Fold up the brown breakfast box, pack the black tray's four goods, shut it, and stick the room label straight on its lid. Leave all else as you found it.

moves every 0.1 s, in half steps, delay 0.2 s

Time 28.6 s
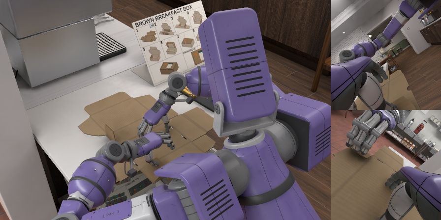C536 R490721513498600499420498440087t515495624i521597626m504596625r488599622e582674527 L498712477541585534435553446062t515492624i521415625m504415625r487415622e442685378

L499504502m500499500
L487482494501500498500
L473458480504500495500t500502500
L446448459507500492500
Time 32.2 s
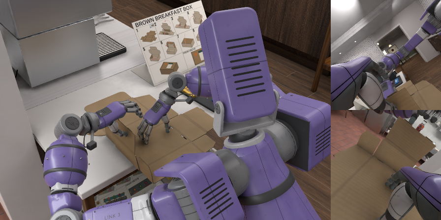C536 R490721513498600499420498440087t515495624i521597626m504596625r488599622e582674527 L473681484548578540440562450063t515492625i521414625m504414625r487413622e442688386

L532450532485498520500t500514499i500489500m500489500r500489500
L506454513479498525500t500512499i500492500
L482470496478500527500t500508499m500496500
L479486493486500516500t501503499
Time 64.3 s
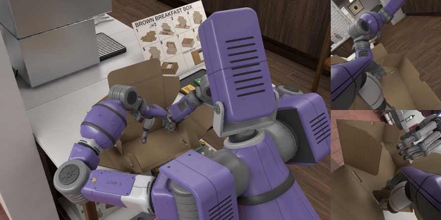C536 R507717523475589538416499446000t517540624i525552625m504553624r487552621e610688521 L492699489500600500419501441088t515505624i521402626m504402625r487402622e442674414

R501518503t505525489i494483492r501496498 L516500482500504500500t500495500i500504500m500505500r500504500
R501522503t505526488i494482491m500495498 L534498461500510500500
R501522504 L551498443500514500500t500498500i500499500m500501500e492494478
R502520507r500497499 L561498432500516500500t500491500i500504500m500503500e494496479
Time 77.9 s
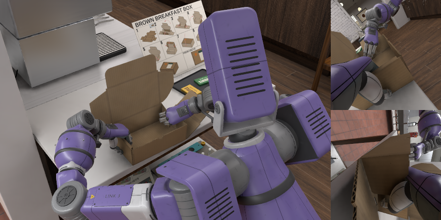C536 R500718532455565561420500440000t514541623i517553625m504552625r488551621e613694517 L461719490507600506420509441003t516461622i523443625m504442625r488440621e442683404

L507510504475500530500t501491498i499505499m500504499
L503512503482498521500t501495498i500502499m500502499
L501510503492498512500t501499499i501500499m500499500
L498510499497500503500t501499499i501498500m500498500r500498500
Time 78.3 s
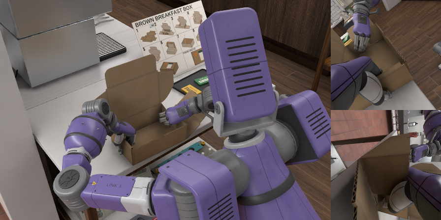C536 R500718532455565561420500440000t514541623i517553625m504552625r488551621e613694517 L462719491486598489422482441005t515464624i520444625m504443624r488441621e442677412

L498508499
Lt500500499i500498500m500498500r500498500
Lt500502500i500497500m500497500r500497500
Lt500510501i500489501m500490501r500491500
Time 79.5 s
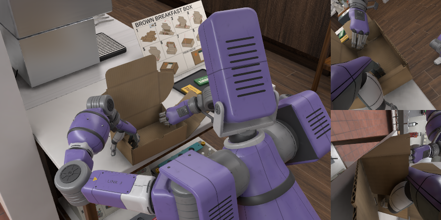C536 R500718532455566561420500440000t514541623i517553625m504552625r488551621e613694517 L461718490481597486423477441075t515497624i520407624m505407624r488410622e442675414

Li501516507m499481499
L502510501499500496500i501522509m499481500
L502500501506500487500i500518507
Rt504525488r500496498 L498478499512500483500m499486500
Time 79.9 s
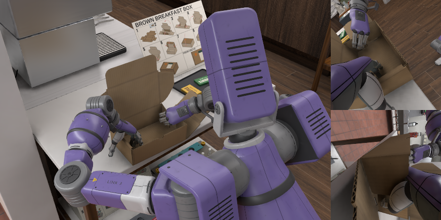C536 R500718532455566561420500440000t514541623i517553625m504552625r488551621e613694517 L461718491482597487423478440096t515504624i521383619m505401622r488402621e442676413

L496448499515500480500i500503501m499497501
L497424497515502480500m500513503
L498412499513500481500m500518502e492472487
L516426520508500488500m500515501
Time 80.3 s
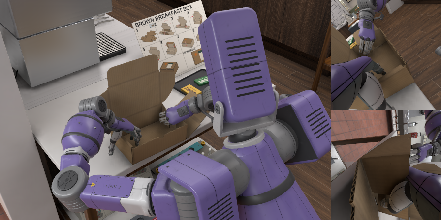C536 R500718532455566561420500440000t514541623i517553625m504552625r487550621e613694517 L462713491494600495421492439096t515504624i521401625m504383623r488402621e441677409

L546456553
L563478571
L561486569497500501500
L540490545
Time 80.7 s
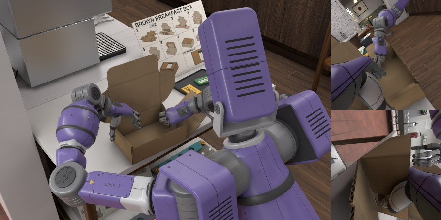C536 R500718532455565561420500440000t514541623i517553625m504552625r487550621e613694517 L466698495503600502421504439088t515504624i521401626m504401625r488402621e441672412

L516496520
L503500505
hold
hold
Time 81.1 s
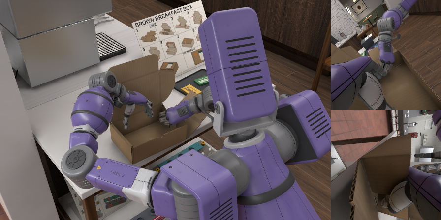C536 R500718532455565561420500440000t515541623i517553625m504552625r487550621e613694517 L475696505502600501421502439088t515504624i521401626m504401625r488402621e445670423

Rt505535480i502476488m501490494r501496498 L499526502
Rt506538477i502474486m501489493 L499552504500502500500
Ri501473486 L496576505500504500500e503532492
Rt503530484i499479490m501492495r501497499 L496588505e504536493
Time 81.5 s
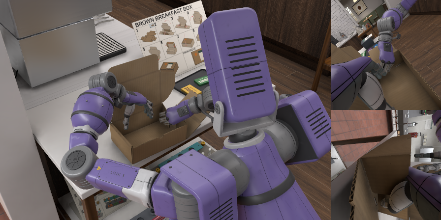C536 R500718532455565561420500440000t515541623i518554625m504552625r487550621e613694517 L475698505502600501421502439088t515504624i521401626m504401625r488402621e445671423

Rt500511496i499493497m501497499r500499500 L499580504500502500500e506534496
Rt500499500i499500500m500501500r500501500 L499560504
Rt499499500i499501500m499501500r500501500 L499540502500502500500
Rt500498500i500502500m500502500r500502500 L499528502
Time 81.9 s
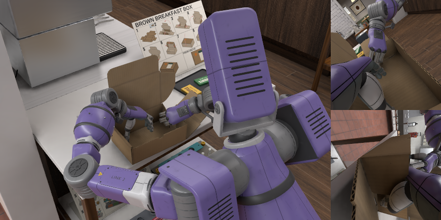C536 R500718532455565561420500440000t516541623i520554626m505552624r488550621e613694517 L475714506502600501419502441088t515504624i521401626m504401625r488402621e446679422

Rt500498500m500502500r500503500 L500522500
R503512499503500503500t500495500i500506499m500507500r500508500 L500518500
R507498492495504496500t499487500i500511499m500512500r500511500 L500518500
R511478485480508489500t499493501i501503500m500504501r500506500
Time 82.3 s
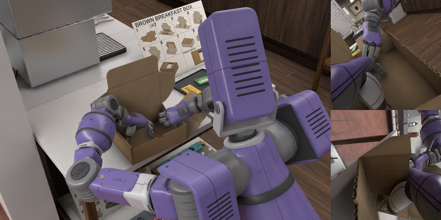C536 R500718532455565561420500440003t516538623i520556626m504554625r487552621e613694517 L475721506502600501419502442089t515505624i521401626m504401625r488402621e447682422

R517446480467510485500t499490501i501505501m500505501r500508500
R524426479454510480500t500491500i501508500m500508500r500511500 Lm500499501
R530412479445504482500t500488500i500514500m500515500r500512501 Lt500497501
R539406485441496489500t500486500i500516500m500517500r500514501
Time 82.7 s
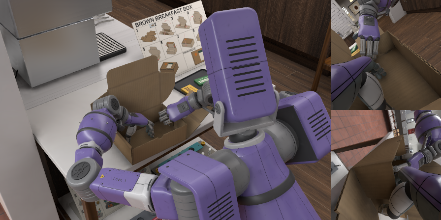C536 R503713529464577552417498445021t515527624i520563625m504563625r487562621e611691519 L475721506502600501419502442090t515506624i521401626m504402625r488402621e447682422

R561414508439492501500t500484500i500517500m500517500r500516501
R582434532441490512500i500512500m500512500r500515500 Lt500497501m500499501
R595454549446490516500
R599476556454490518500r500504499
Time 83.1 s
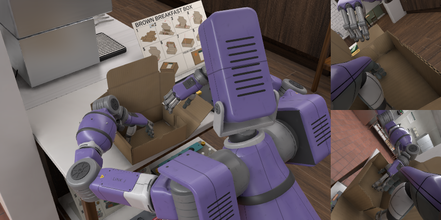C536 R513696525470594516417482448057t515511624i521582626m504583625r487581622e613682522 L475721506502600501419502442089t515506624i521401626m504402625r488402621e447682422

R597508562465492516500e555500474 Lt499496500m500498501
R594538567477494513500e544502477
R593554569484496511500
R591558568485496512500
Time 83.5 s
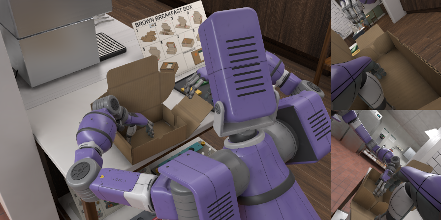C536 R533690534459589483424456453070t515504624i521589625m504589625r487590622e625681517 L475721506502600502419502442089t515506625i521401626m504402625r488402621e447682422

R582564563486496510500
R566574554487496508500
R534592532
R497602509e475534500 Lt499495501
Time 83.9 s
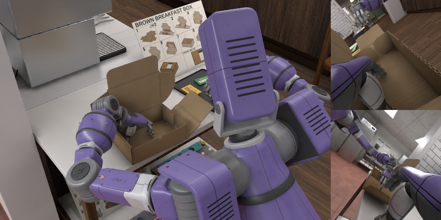C536 R551701548451583472430444456070t515504624i521589625m504589625r487590621e628684515 L475721506502600502419502441089t515506624i521401626m504402625r488402621e447682422

R459568490501500498500e479526499
R437524481e482516503
R449514483t500491501
R473514493t499490501
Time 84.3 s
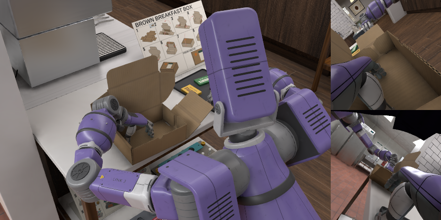C536 R553716551449581469432441457062t515512624i521589625m504589625r487590621e624690515 L475721506502600502419502441089t515505624i521401626m504402626r488402621e447682422

Rt498488500
Rt497488500 Lm501499500
R496518501t496487499
R506526506t495486499
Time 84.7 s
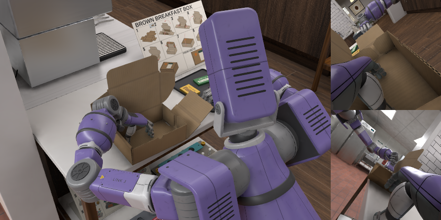C536 R547716549451582470431442457064t518510625i521589625m504589625r487590621e622691515 L475721506502600502419502441089t515505624i521401626m504402626r488402621e447682422

R511530512t495485499 Lt500495502
R493504502497498503500t494481498
R470472488496496505500t493475498 Lt500495501
R465458484496498507500t493476497 Lt500497500i500501500
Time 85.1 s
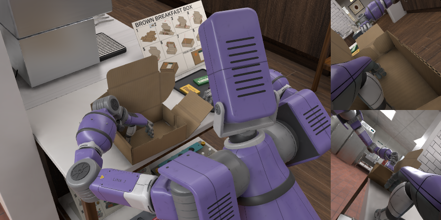C536 R548717550450581469431442457057t518517625i521589625m504589625r487590621e622691515 L475721506501600501419502441088t515505625i521401626m504401625r488402621e447682422

R472456484495500509500 Lt500491501i500505501m500503500
R472458482494500513500t499500499 Lt500483502i500510501m499506500
R467456478491500516500t502510501 Lt500482502
R460460476491500516500t503513502e496504499 Lt500486502i500504501m500504501
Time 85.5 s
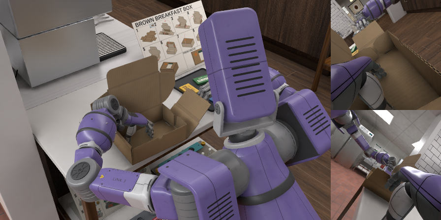C536 R542708546447578466434437458084t511490622i521589625m504589625r487590621e621691516 L475721506501600501419502441087t515505625i521405626m504402625r488402621e447682422

R456466473491500514500 Lt500489501i500501500m500500501
R453466470492500512500t502505501 Lt500493501i500499500
R453472470 Lt500495500i500498499m500499500
R453476470499500504500m500501500 Lt500496500m500498500
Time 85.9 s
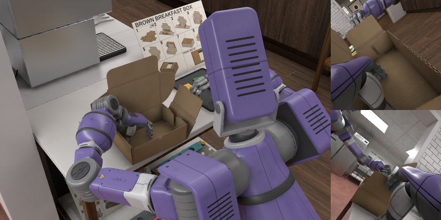C536 R533699540439569461442428463071t514503624i521589625m504589626r487590621e620692515 L474721506501600501419502441083t515504625i521407626m504405625r488402621e447681422

R449480468499500504500 Lt500497500i500497499
R452484467 Lt500497501i500498500
R455488470e485502506 Lt500497501i500498500
R461498477 Lt500498501m500497501
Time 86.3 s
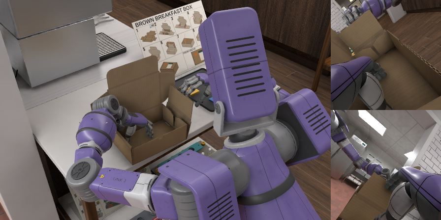C536 R523694533437567460444426464070t515504625i521588625m504589625r487590621e617694516 L475721506501600501419502441085t515505624i521404625m504405625r488402621e447682422

R468506481i501502500
R470514482
R470518482
R468522481
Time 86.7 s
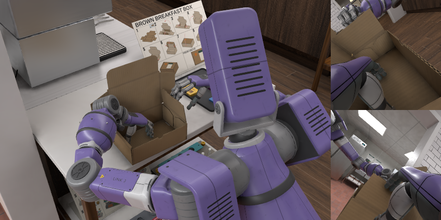C536 R515694528437567460444426464071t515504625i521589625m504590625r487590621e614695516 L475721506501600501419502441086t515505625i521403626m504406625r488402621e447682422

R470526482 Li500499500
R474530483
R477534486501500498500
R480534489504500493500i499499500m500499500
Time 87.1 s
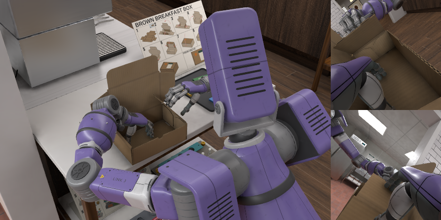C536 R509698524437567460444425464072t515504625i522591625m504590625r487590621e611699516 L475721506501600501419502441086t515505625i521402625m504406625r488402621e447682422

R485532493509500486500t500502500i499498500m500497500r500497500e496490507
R491524495513500479500t500504500i500495500m500491500r500495500e499476515 Lt500499500
R494514498515500473500i500495500m500490500r500495500e498468518
R494508498518500472500t500504500i500495500m500495500r500495500e494466519
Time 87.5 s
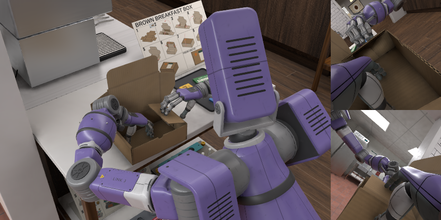C536 R506705521441572463439431461071t515505625i521590625m504591625r487588621e609700515 L475721506501600501419502441086t515505625i521402625m504406625r488402621e447682422

R494508500518500472500t500504500i500495500m500502500r500495500e489466520
R496508501516500476500i500495500r500495500
R496510501514500477500t500504500i500501500r500496500
R494512498514500477500t500504500i500501500
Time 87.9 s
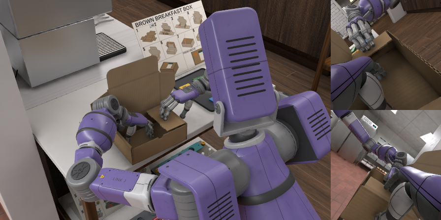C536 R506707521457586473428449454061t515510625i521584625m504587626r487582621e608693519 L475721506501600501419502441086t515505624i521402625m504406625r488402621e447682422

R492512497514500477500t500504500i500501500r500500501
R492512497513500479500t500506500i500495500m500497500r500501500
R494512498513500479500i500494500r501500500
R496516499513500479500t500505500m500497500r500498500
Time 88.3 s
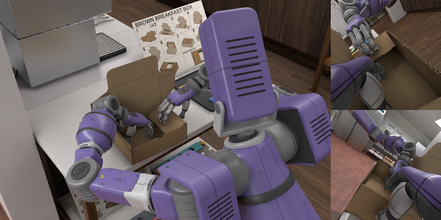C536 R505709521471594482421466449058t515514625i521585625m504589626r487580622e605689522 L475721506501600501419502441086t515505624i521402625m504406625r488402621e447682422

R497522501513500479500t500506499i500495500m500497500
R499524502513500481500t500506499i500496500m500497500
R499524502511500480500t500506499i500496500m500496499r500499500
R501522503510500482500i500495500r500499500
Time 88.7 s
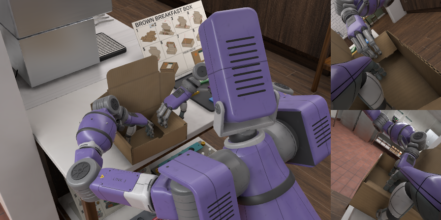C536 R506712521485599491417483447049t515519624i521579625m504585626r488579622e600686524 L475721506501600501419502441086t515505624i521402625m504406625r488402621e447682422

R501518504509500484500t501504500m500497500
R503516505509500484500t501504500i500495500r500499500
R503516505509500484500t500504500m500497500r500499500
R503516505509500484500t500504500i500496500m500497500
